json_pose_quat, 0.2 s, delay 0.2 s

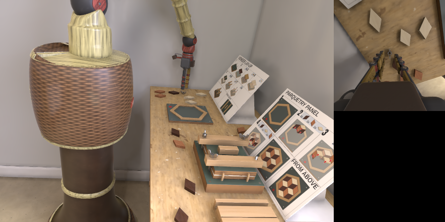R 454 498 58, 1 0 -100, -31 -95 -1, 32. Base. Camera 326 -933 556, 3 90 -43, 99 2 10
{"arm": {"position": [0.454, 0.498, 0.058], "rotation": [0.002, -0.988, 0.156, -0.005], "gripper": 0.032}, "base": [0.000, 0.000, 0.000]}

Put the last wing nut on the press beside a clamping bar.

{"arm": {"position": [0.457, 0.493, 0.032]}}
